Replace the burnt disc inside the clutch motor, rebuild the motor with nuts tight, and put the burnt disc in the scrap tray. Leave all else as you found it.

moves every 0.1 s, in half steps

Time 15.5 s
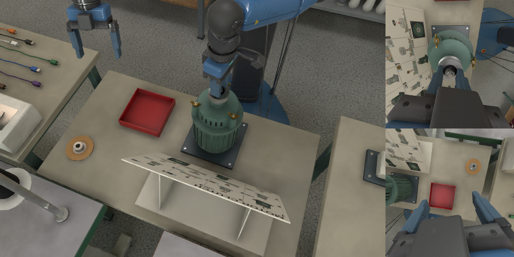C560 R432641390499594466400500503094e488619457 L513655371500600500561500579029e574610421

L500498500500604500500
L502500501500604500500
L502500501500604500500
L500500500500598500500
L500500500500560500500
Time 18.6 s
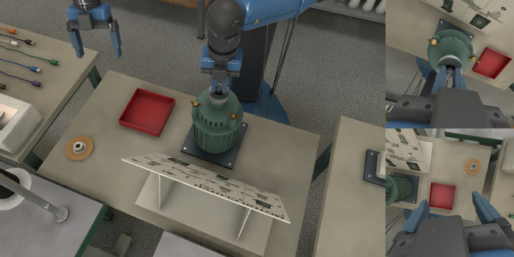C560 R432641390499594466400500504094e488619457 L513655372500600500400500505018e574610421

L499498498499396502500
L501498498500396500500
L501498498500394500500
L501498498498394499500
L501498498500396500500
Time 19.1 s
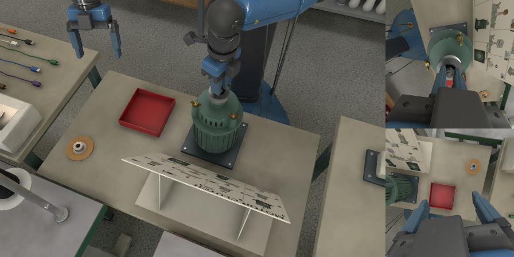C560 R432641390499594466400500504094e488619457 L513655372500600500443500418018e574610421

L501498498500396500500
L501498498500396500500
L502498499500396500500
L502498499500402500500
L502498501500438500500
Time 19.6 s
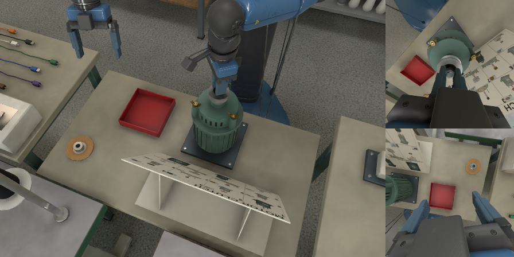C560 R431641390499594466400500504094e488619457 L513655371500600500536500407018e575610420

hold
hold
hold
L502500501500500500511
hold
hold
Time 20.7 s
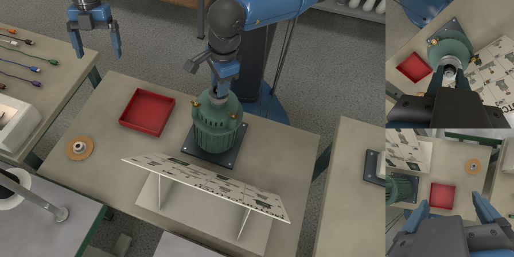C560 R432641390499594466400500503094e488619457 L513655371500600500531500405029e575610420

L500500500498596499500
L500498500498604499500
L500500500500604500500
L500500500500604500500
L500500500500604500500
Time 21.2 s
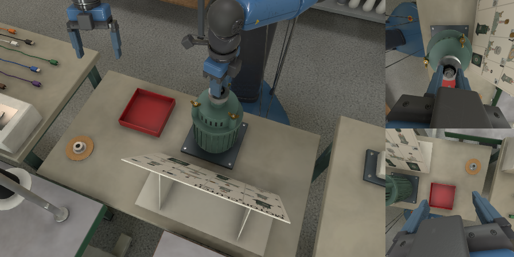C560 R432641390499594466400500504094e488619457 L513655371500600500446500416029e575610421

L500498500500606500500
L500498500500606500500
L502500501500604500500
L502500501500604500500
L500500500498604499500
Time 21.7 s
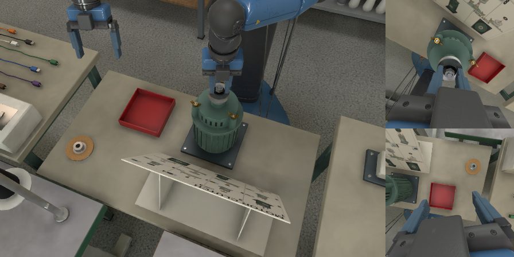C560 R432641390499594466400500504094e488619457 L513655371500600500401500511029e575610421

L499498502498606499500
L499500502501606498500
L500500500501604498500
L500498500500604500500
L500498500500604500500
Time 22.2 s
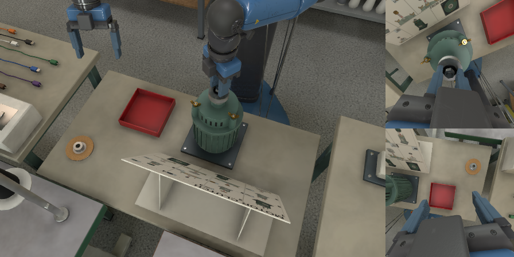C560 R432641390499594466400500503094e488619457 L513655371500600500456500590029e574610420

L502500501500604500500
L500500500500604500500
L500500500500606500500
L500500500500606500500
L500500500500604500500
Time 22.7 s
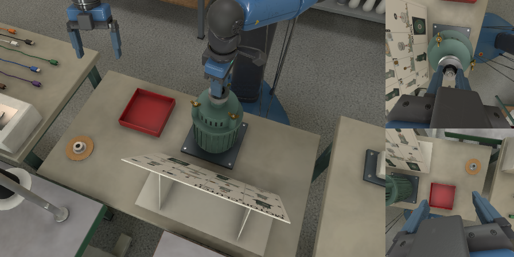C560 R432641390499594466400500503094e488619457 L513655371500600500544500590029e574610420

L500498500498604499500
L500498500498604499500
L502500501500604500500
L502500501500606500500
L500500500500582500500
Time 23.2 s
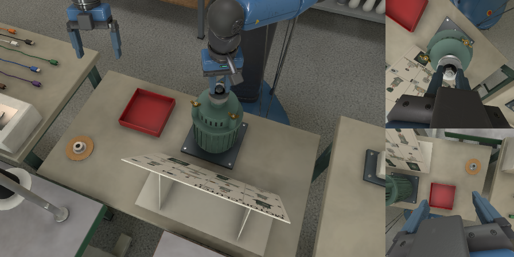C560 R432641390499594466400500503094e488619457 L513655371500600500599500511029e575610420

L500500500500538500500
hold
hold
L499498502500500500471
hold
L500500500
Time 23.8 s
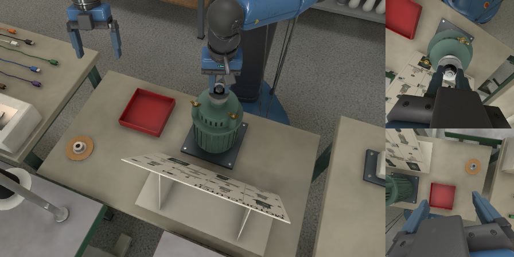C560 R432641390499594466400500504094e488619457 L513655371500600500600500494028e574610421

hold
hold
hold
L500500500500476500500
L500500500500432500500
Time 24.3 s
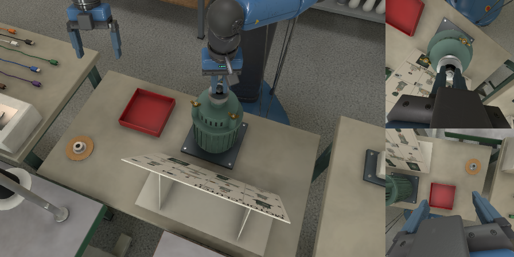C560 R432641390499594466400500504094e488619457 L513655371500600500600500501018e574610420

L500498500500404500500
L500498500500396500500
L500498500500396500500
L500498500500396500500
L500500500500394500500
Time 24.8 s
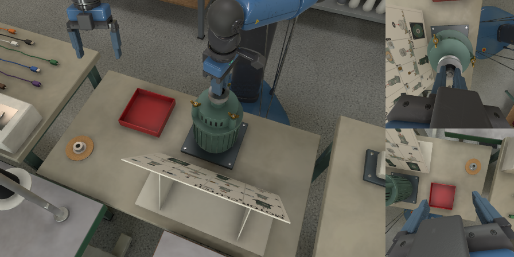C560 R432641390499594466400500503094e488619457 L513655371500600500547500588018e574610421

L500500500500394500500
L500500500500396500500
L500500500500396500500
L498500499500394500500
L498500499500394500500
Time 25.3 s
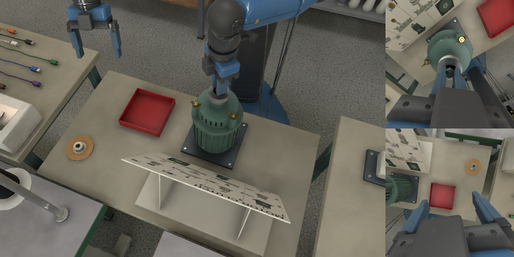C560 R432641390499594466400500503094e488619457 L513655371500600500459500591018e574610420

L498500499499396502500
L501500498499396502500
L501500498500396500500
L501500498500396500500
L501500498500394500500
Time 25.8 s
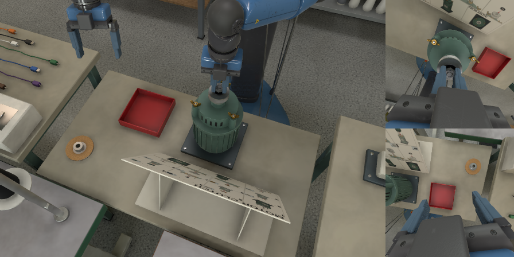C560 R432641390499594466400500504094e488619457 L513655372500600500400500505018e575610420

L501500498500394500500
L501500498500396500500
L501500498500396500500
L501500498500396500500
L501500498500394500500
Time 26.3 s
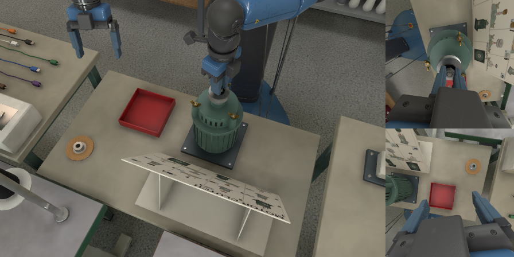C560 R432641390499594466400500504094e488619457 L513655371500600500443500418018e574610420

L501500498500394500500
L501500498500396500500
L501500498500396500500
L501500498500394500500
L500500500500418500500
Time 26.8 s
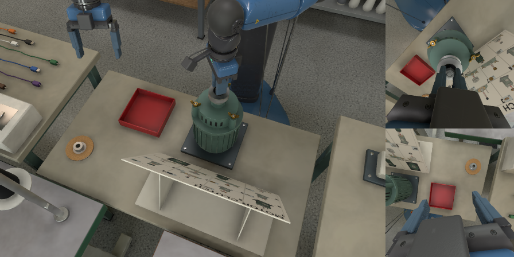C560 R432641390499594466400500503094e488619457 L513655371500600500537500407018e574610420

L500500500500462500500
hold
hold
L500500500500500500511
hold
hold
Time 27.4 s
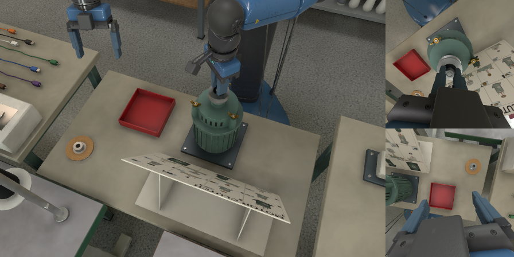C560 R432641390499594466400500503094e488619457 L513655371500600500545500411027e574610420

hold
L500500500500508500500
L500498500500546500500
L502498501500584500500
L502500501500600500500
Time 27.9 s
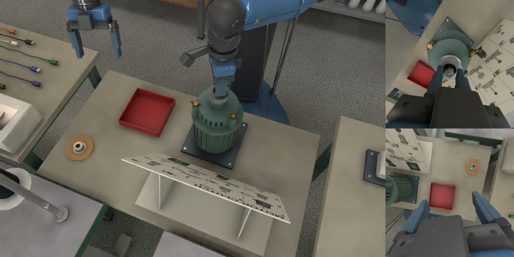C560 R432641390499594466400500503094e488619457 L513655371500600500503500400029e574610420

L500500500500604500500
L500500500500606500500
L500500500500606500500
L500500500500604500500
L500498500500604500500
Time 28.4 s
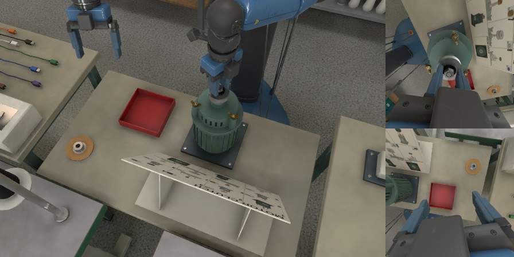C560 R432641390499594466400500503094e488619457 L513655371500600500423500436029e574610420

L500498500500604500500
L500500500500604500500
L500500500500606500500
L502500501500606500500
L502500501500604500500
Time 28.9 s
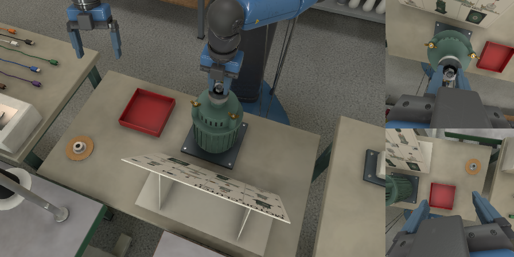C560 R432641390499594466400500504094e488619457 L513655371500600500405500531029e574610420

L500500500500604500500
L500498500500604500500
L499498502500604500500
L499500502500606500500
L500500500500606500500
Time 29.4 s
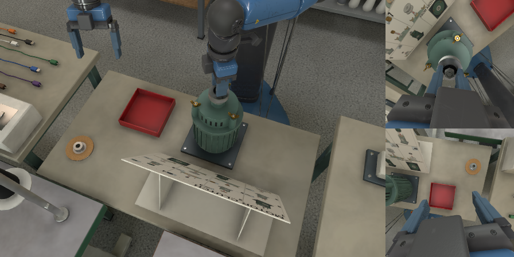C560 R432641390499594466400500503094e488619457 L513655371500600500486500599029e574610420

L500500500500604500500
L500498500498604499500
L500498500498604499500
L502500501500604500500
L502500501500606500500
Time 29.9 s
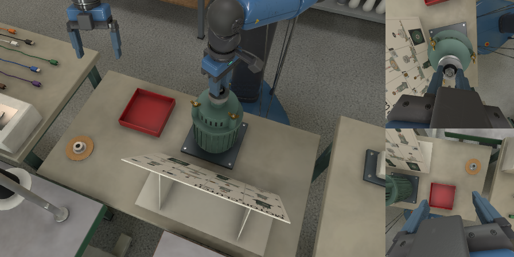C560 R432641390499594466400500503094e488619457 L513655371500600500576500565029e574610420

L500500500500606500500
L500500500500604500500
L500500500500596500500
L500500500500560500500
hold
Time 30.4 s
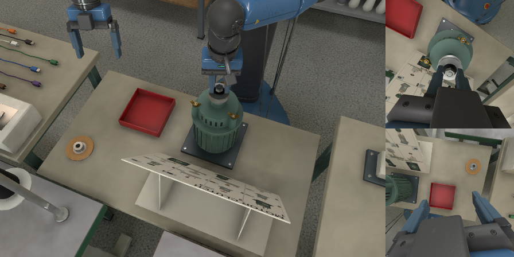C560 R432641390499594466400500504094e488619457 L513655371500600500600500494029e574610420

L500498500500504500500
L500498500500500500471
hold
hold
hold
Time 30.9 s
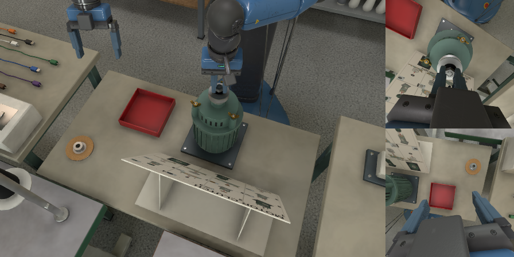C560 R432641390499594466400500503094e488619457 L513655371500600500600500494019e574610420

hold
hold
L499500502500492500500
L499500502500456500500
L499500502500418500500
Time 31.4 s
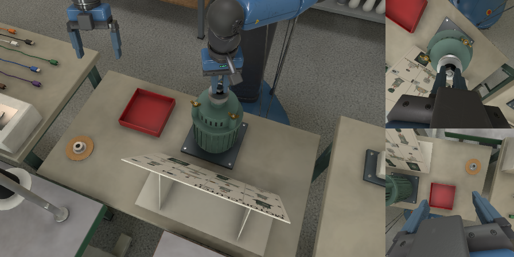C560 R432641390499594466400500503094e488619457 L513655371500600500598500518018e574610420

L499500502500400500500
L499500502500396500500
L499500502500396500500
L500500500500396500500
L498500499500396500500
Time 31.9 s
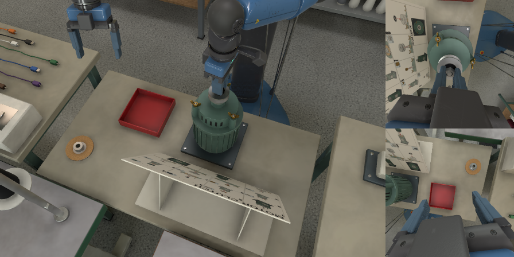C560 R432641390499594466400500503094e488619457 L513655371500600500539500592018e574610420

L498500499500396500500
L498500499499396502500
L498500499499396502500
L498500499500396500500
L498500499500396500500
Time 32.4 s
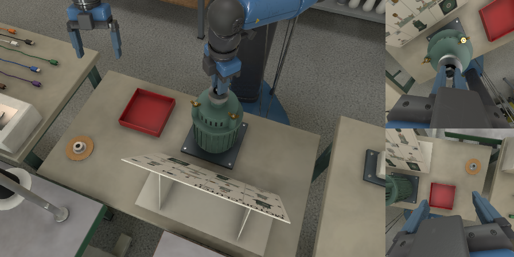C560 R432641390499594466400500504094e488619457 L513654372500600500444500583018e574610421

L499500498500396500500
L499500498500396500500
L499500498499396502500
L499500498499396502500
L499500498500396500500
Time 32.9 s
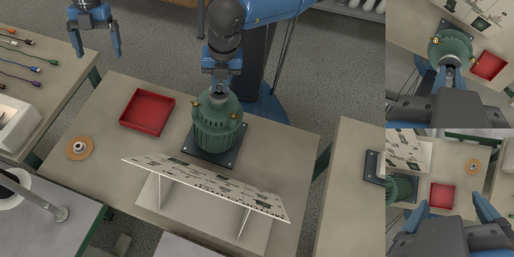C560 R432641390499594466400500504094e488619457 L513654372500600500400500497018e574610421

L499500498500396500500
L501500498500396500500
L501500498500396500500
L501500498500394500500
L501500498500402500500
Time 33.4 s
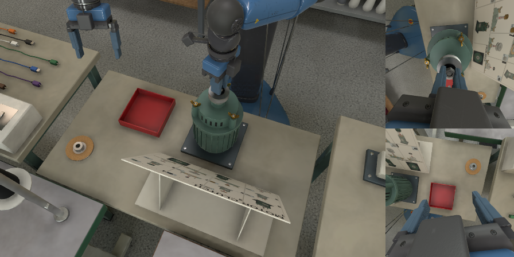C560 R432641390499594466400500504094e488619457 L513654371500600501448500414018e574610420

L501496498498440499500
L502492499
L502494499500498500500
hold
hold
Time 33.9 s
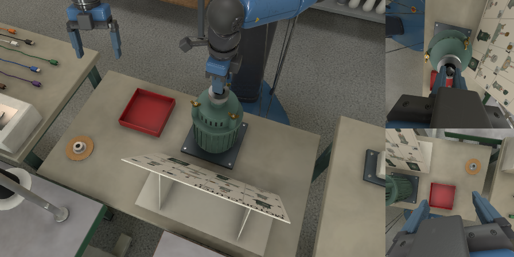C560 R431641390499594466400500504094e488619457 L513653371500600500464500407018e574610420

L500488500
L504478499500504500500
L524484497500524500500
L550498494500546500500
L573504492500568500500
